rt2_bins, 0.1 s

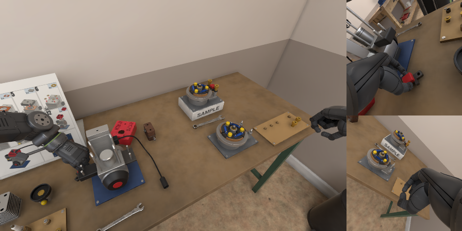R 420 -428 191, 0 0 -100, 95 31 0, 0, tips 15 32 90, 16 47 92, 5 37 62, -8 34 55, -18 33 50. L 427 306 21, 0 0 -100, 34 94 0, 8, tips 13 -24 104, 14 -54 105, 5 -37 55, -8 -33 49, -18 -34 44. Base. Camera 136 -3 541, 73 -2 -68, -3 -100 0

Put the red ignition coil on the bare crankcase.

0 128 128 128 128 128 128 255 128 128 128 128 128 128 128 128 128 128 128 128 128 128 128 128 128 135 128 128 128 255 128 128 128 128 128 128 128 128 127 128 128 128 128 128 128 128 128 128
